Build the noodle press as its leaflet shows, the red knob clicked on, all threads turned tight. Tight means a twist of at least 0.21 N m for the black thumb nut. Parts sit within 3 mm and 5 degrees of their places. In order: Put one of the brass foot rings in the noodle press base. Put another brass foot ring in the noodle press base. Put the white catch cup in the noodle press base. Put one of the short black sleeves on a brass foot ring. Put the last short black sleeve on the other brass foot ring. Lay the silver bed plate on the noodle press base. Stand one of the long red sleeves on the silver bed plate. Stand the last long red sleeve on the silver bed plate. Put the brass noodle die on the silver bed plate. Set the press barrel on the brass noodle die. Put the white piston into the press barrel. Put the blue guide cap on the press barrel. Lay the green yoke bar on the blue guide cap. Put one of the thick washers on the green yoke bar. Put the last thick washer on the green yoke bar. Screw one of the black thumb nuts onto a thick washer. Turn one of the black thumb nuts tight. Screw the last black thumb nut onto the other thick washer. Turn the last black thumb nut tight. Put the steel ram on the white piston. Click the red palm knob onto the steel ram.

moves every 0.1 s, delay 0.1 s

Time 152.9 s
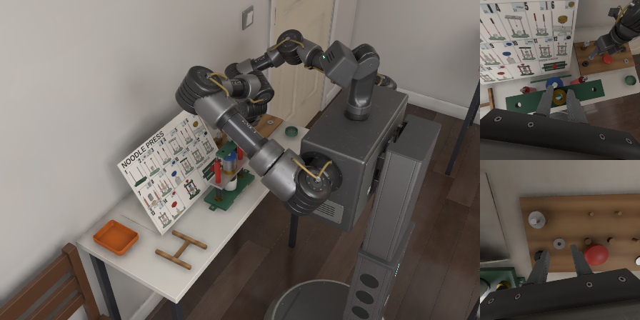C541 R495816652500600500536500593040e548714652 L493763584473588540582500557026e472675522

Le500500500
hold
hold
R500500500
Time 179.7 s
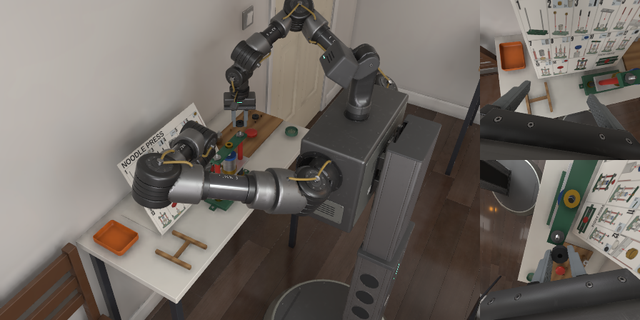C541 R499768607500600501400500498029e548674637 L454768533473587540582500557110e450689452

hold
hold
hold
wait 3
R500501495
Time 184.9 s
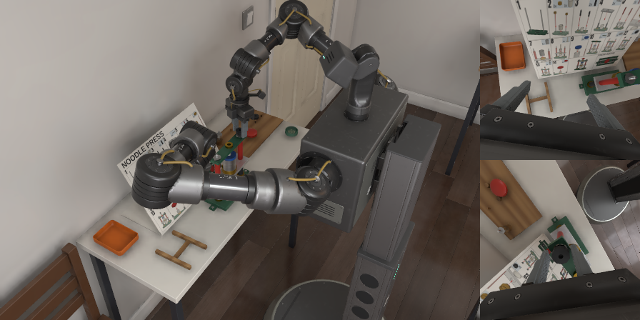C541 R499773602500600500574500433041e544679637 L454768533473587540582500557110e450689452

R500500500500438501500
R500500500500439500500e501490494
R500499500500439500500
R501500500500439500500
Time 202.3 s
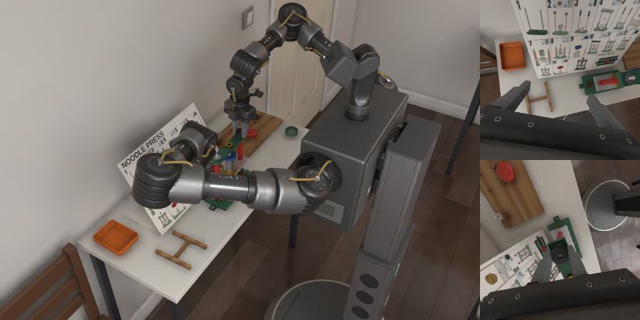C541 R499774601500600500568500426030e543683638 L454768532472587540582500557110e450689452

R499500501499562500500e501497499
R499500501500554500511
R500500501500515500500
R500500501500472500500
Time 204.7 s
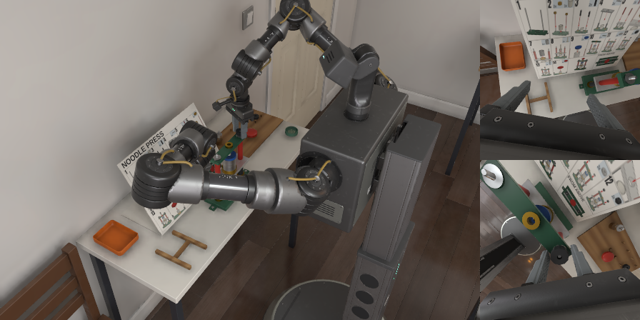C541 R499774602500600500438500578041e544670630 L454768533473587540582500557110e450689452

R500500500500438500500
R500500500500438500500
R500500500500439501500e500500500
R500500500500439501500
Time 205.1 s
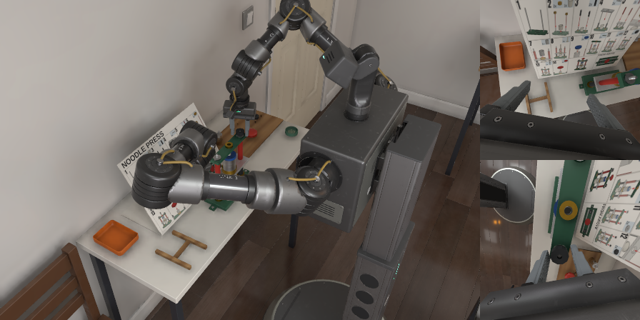C541 R499774602500600500400500495041e544669629 L454769533473587540582500557110e450689452

R500500501500439500500
R500500501501443500500
R500499500500462500500
hold
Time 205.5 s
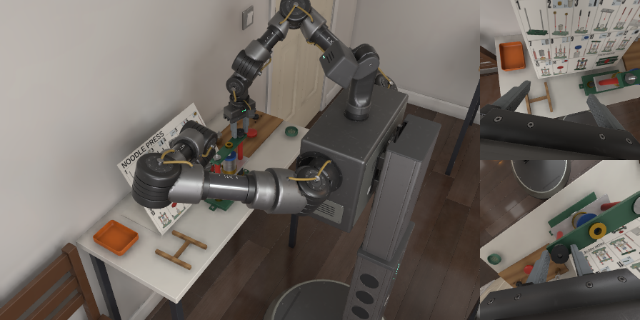C541 R499774602500600500433500426041e544667627 L454769533473587540582500557110e450689452

hold
R501500500500500500500
hold
R500500500500511500477
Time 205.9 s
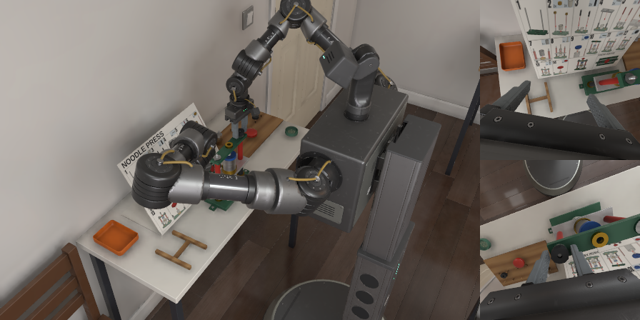C541 R499774602500600500438500421041e544667627 L454769533473587540582500557110e450689452

R500500500500532500500
R500500500500548500500
R500500500500554500500
R500500500500556500500
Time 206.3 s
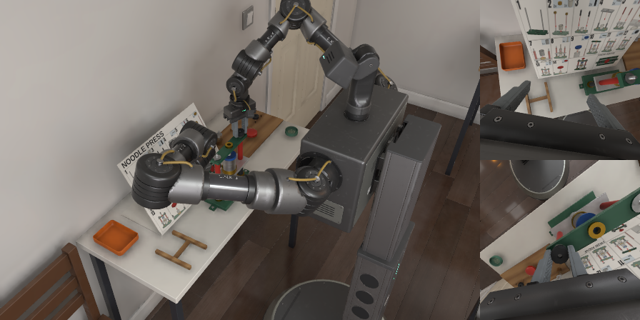C541 R499774602500600500410500456029e544670630 L454769533473587540582500557110e450689452

R500500500500556500500
R500500500500555500500
R499500500500555500500e499507505
R499500500500557500500
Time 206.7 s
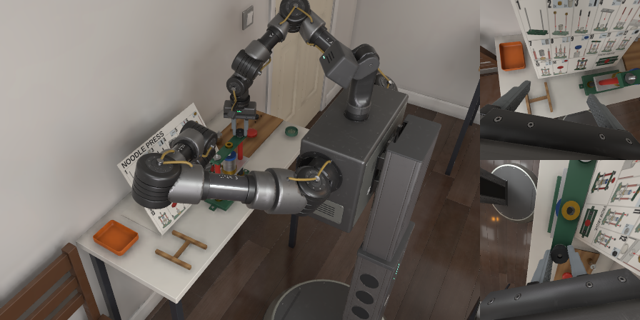C541 R499774602500600500402500520029e544673633 L454768533473587540582500557110e450689452

R499500500500556500500
R499500500499556500500
R499500500499555500500
R499500500500556500500e500507505
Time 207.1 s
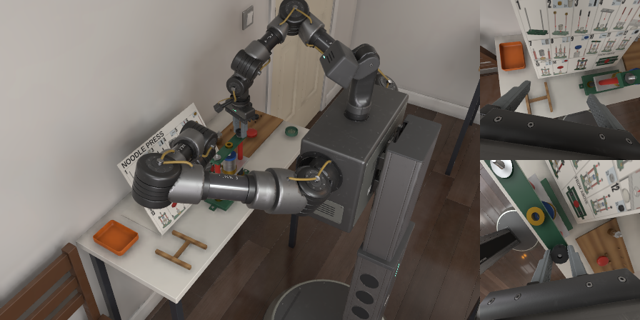C541 R499774602500600500444500583029e544677635 L454768533472587540582500557110e450689452

R499500500500556500500
R499500500500556500500
R499500501500556500500
R499500501500556500500e499507503
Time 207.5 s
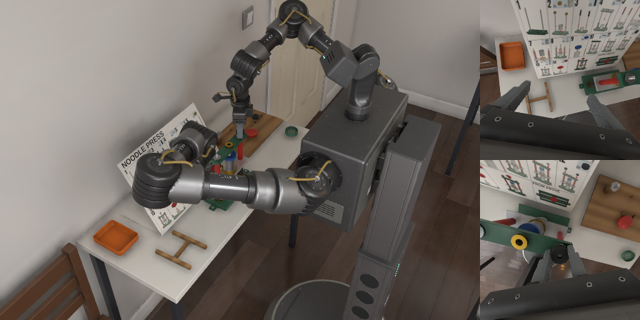C541 R499774601500600500516500599029e544680637 L454768532472587540582500557110e450689452

R499500501500556500500
R500501500500556500500
R500501500500556500500
R500501500500552500500e500500500
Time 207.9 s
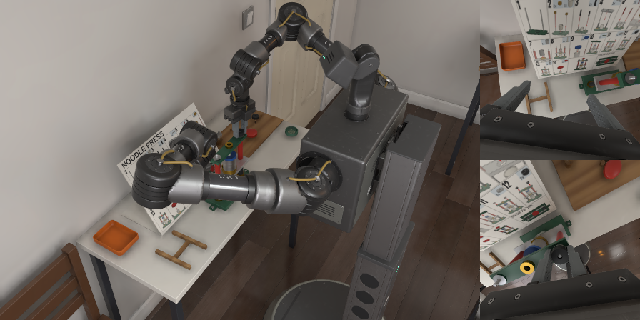C541 R499774602500600500585500552029e543684639 L454768532473587540582500557110e450689452

R500500500500545500500e500494497
R499500500500540500500
R499500500500537500500
R499500500500537500500e500504502
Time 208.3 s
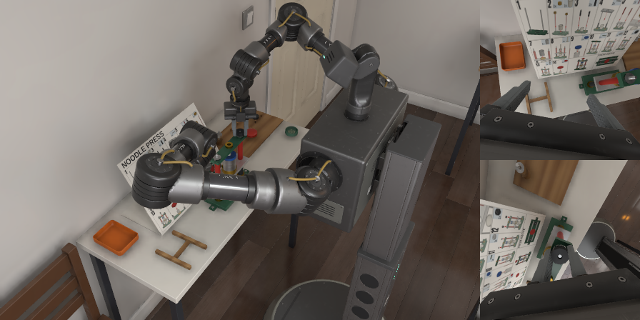C541 R499774602500600500600500494029e543684639 L454768532472587540582500557110e450689452

R499500500500538500500e500497498
R499500500500538500500e501493497
R499500501500537500500
R499500501500537500500
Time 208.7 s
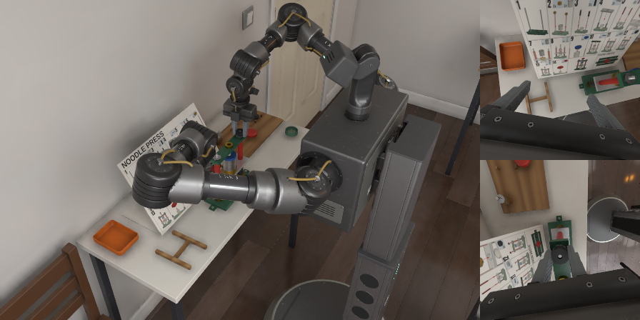C541 R499774602500600500587500451029e543683638 L454768533472587540582500557110e450689452

R499500501500537500500
R499500501500537500500e500502501
R499500500500538500500e501493497
R499500501500538500500
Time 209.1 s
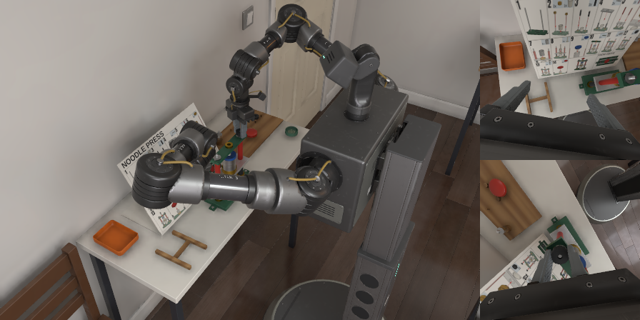C541 R499774602500600500553500415029e543684639 L454768533472587540582500557110e450689452

R499500501500537500500e500499500
R499500501500537500500
R499500501500538500500
R499500501500518500512
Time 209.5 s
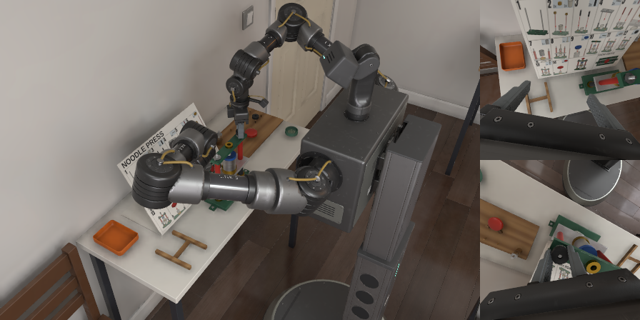C541 R499774601500600500505500400029e543684639 L454768532472587540582500557110e450689452

R499500501500484500500e501496499
R499500501500463500500
R500500500500465500500
R501500499500474500500
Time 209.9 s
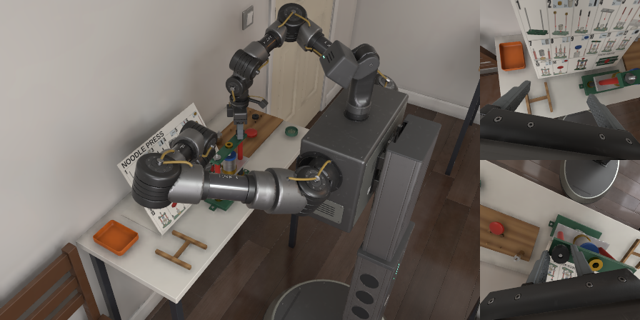C541 R499774602500600500512500401041e543683638 L454769533473587540582500557110e450689452

R501499500500480500500
R500500500500481500500
R500500500500481500500
R500500500500473500500e501493497
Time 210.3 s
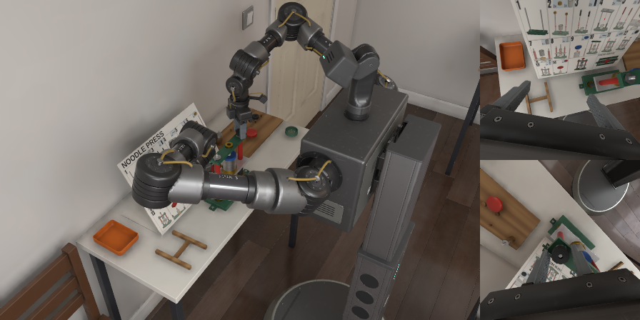C541 R499774602500600500542500409041e543682638 L454768533473587540582500557110e450689452

R500500500500458500500
R501500500500447500500
R501500500500442500500e501490495
R500499500500441501500
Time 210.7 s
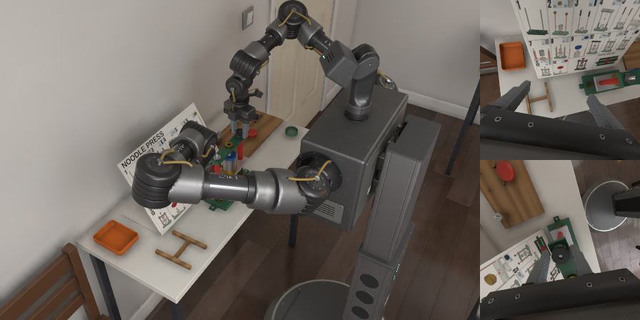C541 R499774602500600500581500442041e543680637 L454769533473587540582500557110e450689452

R500500500500441501500
R500500500500454500500
R500500500500474500500
hold
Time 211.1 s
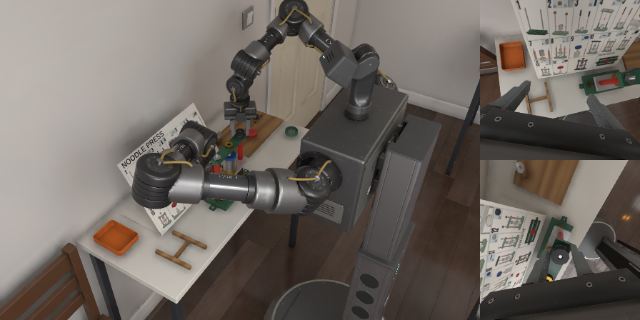C541 R499774602500600500598500518041e544677635 L454769533473587540582500557110e450689452

hold
hold
R501500500500515500477e500499499
R500500500500529500500
